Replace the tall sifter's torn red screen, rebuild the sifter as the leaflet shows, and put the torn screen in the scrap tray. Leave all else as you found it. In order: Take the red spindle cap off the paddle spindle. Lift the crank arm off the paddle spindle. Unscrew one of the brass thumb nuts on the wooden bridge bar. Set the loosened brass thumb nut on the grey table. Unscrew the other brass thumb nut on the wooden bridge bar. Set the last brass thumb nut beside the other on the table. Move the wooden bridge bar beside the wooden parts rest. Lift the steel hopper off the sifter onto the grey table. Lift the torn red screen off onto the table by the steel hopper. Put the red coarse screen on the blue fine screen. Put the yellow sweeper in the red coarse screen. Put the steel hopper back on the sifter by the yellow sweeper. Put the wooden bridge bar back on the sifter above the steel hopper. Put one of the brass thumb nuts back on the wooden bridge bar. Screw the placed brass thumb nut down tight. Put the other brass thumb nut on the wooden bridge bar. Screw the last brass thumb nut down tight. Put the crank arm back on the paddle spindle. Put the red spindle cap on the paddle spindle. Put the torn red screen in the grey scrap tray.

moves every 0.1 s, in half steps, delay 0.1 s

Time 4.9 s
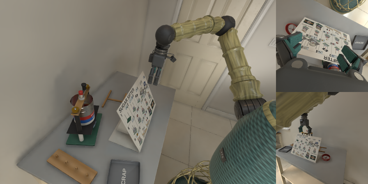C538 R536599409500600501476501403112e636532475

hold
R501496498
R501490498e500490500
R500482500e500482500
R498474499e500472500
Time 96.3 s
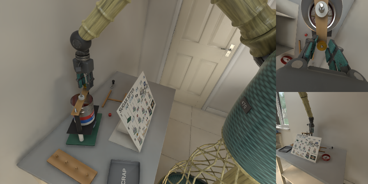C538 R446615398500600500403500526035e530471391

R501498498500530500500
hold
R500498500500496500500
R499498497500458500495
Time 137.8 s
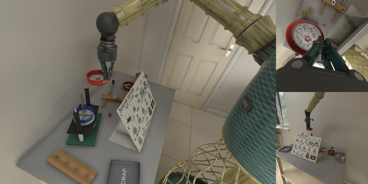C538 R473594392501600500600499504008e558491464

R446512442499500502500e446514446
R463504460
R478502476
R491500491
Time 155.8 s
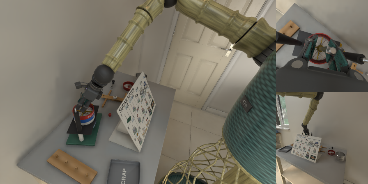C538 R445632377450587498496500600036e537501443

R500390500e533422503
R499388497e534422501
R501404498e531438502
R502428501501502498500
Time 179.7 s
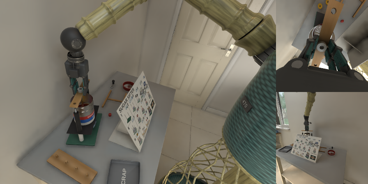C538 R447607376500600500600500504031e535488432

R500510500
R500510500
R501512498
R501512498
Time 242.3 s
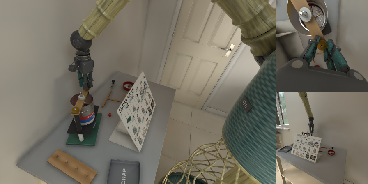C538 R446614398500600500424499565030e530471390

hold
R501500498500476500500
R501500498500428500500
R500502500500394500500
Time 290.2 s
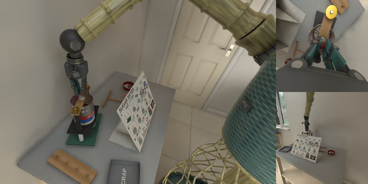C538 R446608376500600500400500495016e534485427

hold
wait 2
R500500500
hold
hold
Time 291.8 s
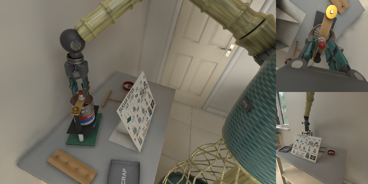C538 R446608376500600500400500495036e534485427

R503444503500498500486e520472511
R509446518500494500500e526474523
R517462537500490500500e528480535
R527484559500488500500e534488549
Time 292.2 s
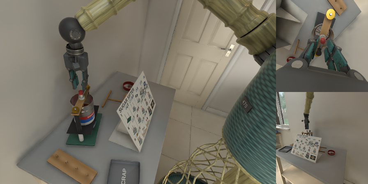C538 R447598378500600500400500493021e538479430

R537504580500484500500e540498564
R542522594500482500500e543508573
R546536604500480500500e546516578
R547546604500480500500e544524576
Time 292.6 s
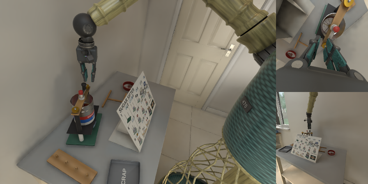C538 R455598394499600500402499482022e547478443

R548550602501480498500e544528571
R546554602501480498500e545530568
R547556600500480500500e544534565
R546558597502480501500e544538563
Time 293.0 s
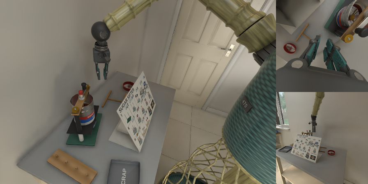C538 R465608416500600500406500467022e557484458

R546558597502478501500
R546562597500480500500
R542562594500480500500e542544552
R542564594503480499500e540548549
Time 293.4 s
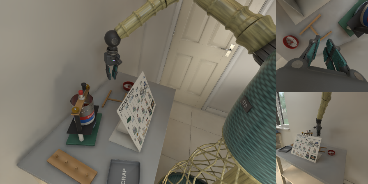C538 R475621438500600499412499453022e567492471

R542564594502480501500e540546545
R542564594500480500500e541544541
R545566593500480500500e540546539
R542566588502480501500e534544532
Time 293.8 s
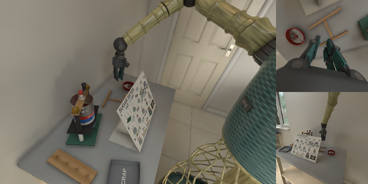C538 R484636459500600499420500440022e576503482

R536562582502482501500e532546530
R530554567502484501500
R526542555502488501500
R518528534502492501500
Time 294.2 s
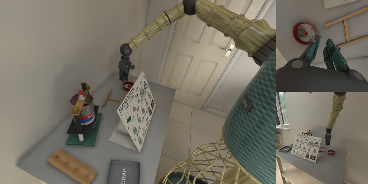C538 R492649476500600500429500429022e583512488

R509516518
R504506508500498500500
hold
R501498498
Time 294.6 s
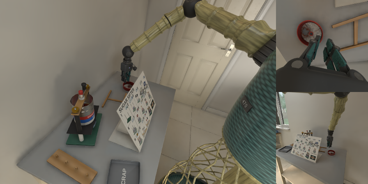C538 R495654482500600500432500426022e584515489

hold
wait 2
R499498497
hold
R499498497
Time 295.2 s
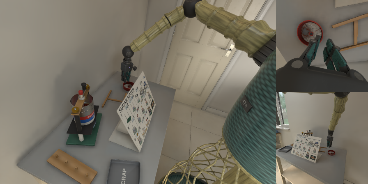C538 R495654482500600500432500426022e584515489

hold
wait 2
R501508498
R501520498
R503540499e488528498
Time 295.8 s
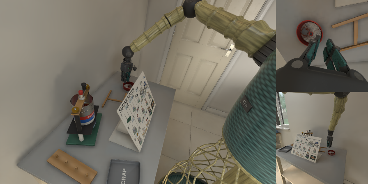C538 R495655481500600500432500426022e584515489

R503552499e482536496
R503558499e481534494
R500550500e483532494
R501538498
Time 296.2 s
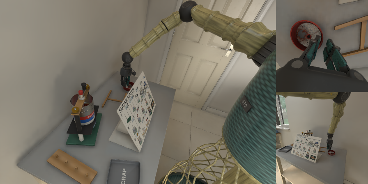C538 R495666482500600500432500426022e580522488

R501524498
R501512498
hold
hold
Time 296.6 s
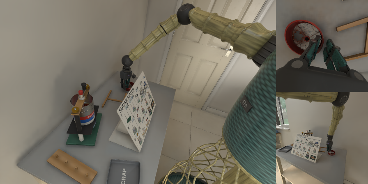C538 R495671481500600500432500426022e578526487

R500498500502500501478
hold
R501498498500500500500
hold
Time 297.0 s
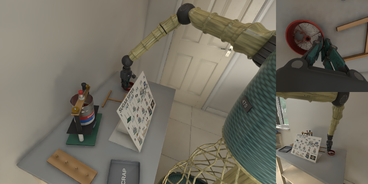C538 R495671481500600500432500426008e578525487

hold
hold
hold
R500488500
R500474500
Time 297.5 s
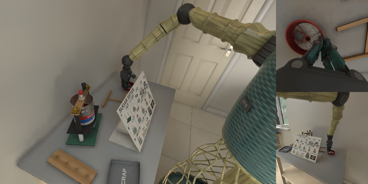C538 R495671481500600500432500426008e578525487

R501450498500498500500
R500428494500496500500e530462512
R501402485500494500500e536448512
R501386477501492498500e539436509
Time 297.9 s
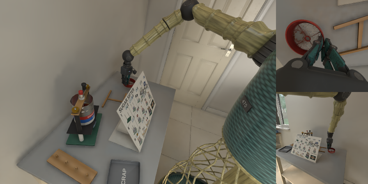C538 R495659481499600500434500425007e582519489

R503378467501490498500e540434507
R503374459499490497500e540436505
R504378449499490497500e534436499
R503382440499490497500e529438495
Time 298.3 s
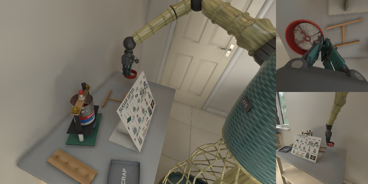C538 R496633474499600500439500421007e591505491

R504386432501490498500e526440492
R505388428501490498500e520444490
R506392420499490497500e515444486
R506396411498490499500e510446482
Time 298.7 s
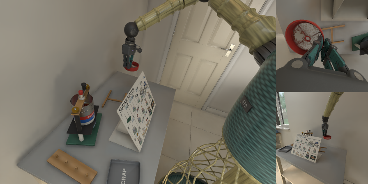C538 R497609460499600501445500416007e598493489

R508404406501490498500e503448478
R507410403501490498500e497450476
R507416397499492497500e491450472
R509422391499492497500e485450468
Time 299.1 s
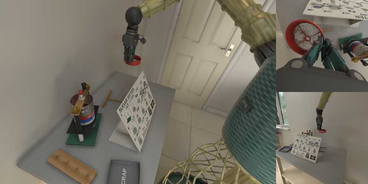C538 R499588440499600501451500413008e599481485

R508430387498490499500e480450464
R509436383498490499500e473450460
R509444377500490500500e465452454
R510454375500490500500e460456451
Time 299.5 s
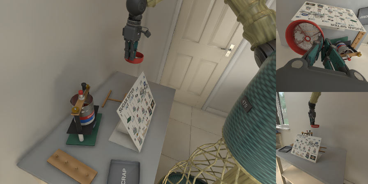C538 R501574416500600500457500410008e595470477

R511466371498490499500e453460444
R510476368499490497500e446464440
R510488368499490497500e438468433
R511500367498490499500e435472428
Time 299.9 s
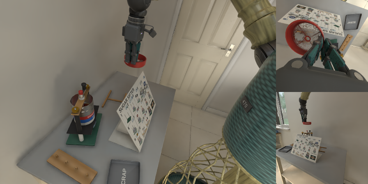C538 R503567389500600501464501407008e585461465

R511516367497490501500e430480424
R511528371498490499500e425488420
R510542375498490499500e421496415
R509554379498490499500e418504411
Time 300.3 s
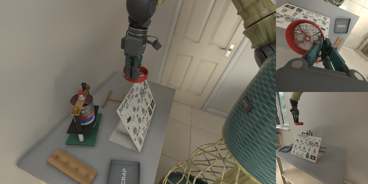C538 R505571361500600501471501404008e570455448

R509568385498492499500e417514409
R509576391497492501500e419524408
R509586398499490502500e420532406
R509594404500490500500e420540404
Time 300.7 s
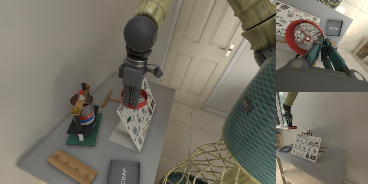C538 R507586338500600501477501403007e552458428

R506602411498490499500e424548405
R506606420497490501500e432554408
R508610427497490501500e435562411
R508614433499490502500e439568410
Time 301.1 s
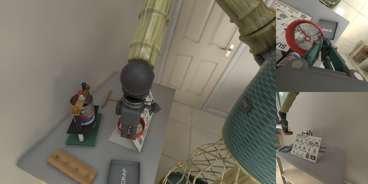C538 R508608320500600501485501401007e536468408

R506618439499492502500e443574411
R506620443500492500500e449578418
R504618449498490499500e457580420
R504614455499490502500e463582427
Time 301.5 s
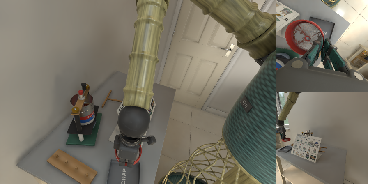C538 R509630308501600501490501400007e523484389

R504600463499492502500
R503578472499494502500
R502554482
R502534488e492528485
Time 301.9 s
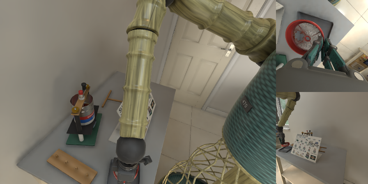C538 R510652300500600501497501400007e517499376

R501516496500498500500e496516499
hold
hold
hold
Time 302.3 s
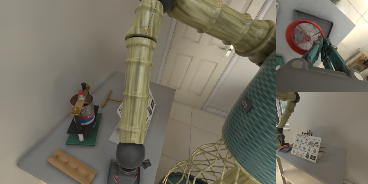C538 R510655299500600500498500400007e516503374

hold
hold
R502500501
R501500503
hold
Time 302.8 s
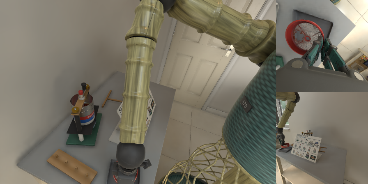C538 R510656299500600500498500400007e516503374

R500500500
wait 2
R499512502
R497528503
R497552503e491540489
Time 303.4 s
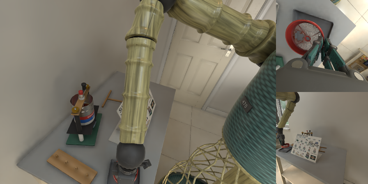C538 R510656300500600500498500400007e516504374

R499566502e489556490
R502558501e489558507
R501538498e491556520
R502518501e495534522
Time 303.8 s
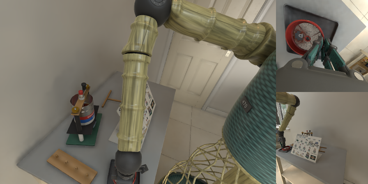C538 R509669300500600500498500400007e514514373

R499506502
hold
hold
R500500500
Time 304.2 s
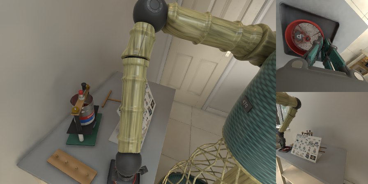C538 R510670300500600500498500400007e513519376

hold
hold
hold
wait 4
R500500500500500500514
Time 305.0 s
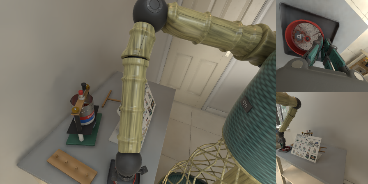C538 R510670300500600500498500400007e513518376

hold
hold
hold
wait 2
R500490500
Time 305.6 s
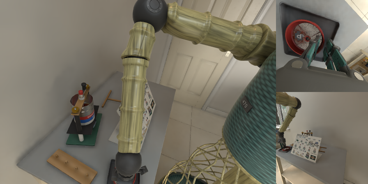C538 R509670300500600500498500400022e513518376

R500478500
R500450500
R503424499e509444522
R501400498e515428532
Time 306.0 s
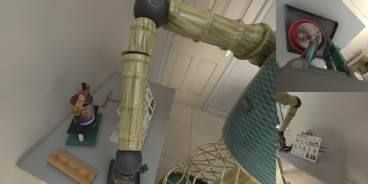C538 R509665300500600500498500400022e514514377

R500390500500500500540e520420536
R500396500500500500540e521426532
R500412500501500498540e520442530
R502438501501500498540e514460522
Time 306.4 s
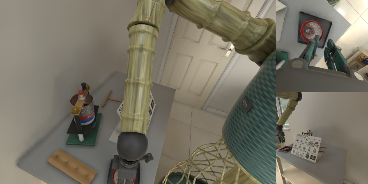C538 R509643300499600500498500400036e518498383

R500462500501500498520e508476513
R500484500e503492503
R501496498e501500503
hold
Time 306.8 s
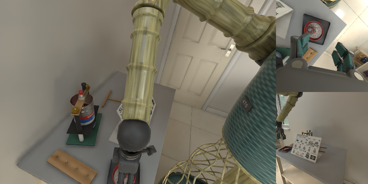C538 R509633300500600500498500400080e520491386

hold
hold
hold
hold
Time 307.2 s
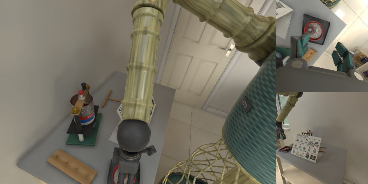C538 R510633300500600500498500400080e520492386

hold
hold
hold
hold
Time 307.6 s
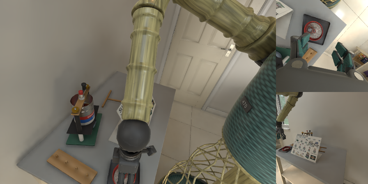C538 R509633300500600500498500400080e520492386

done
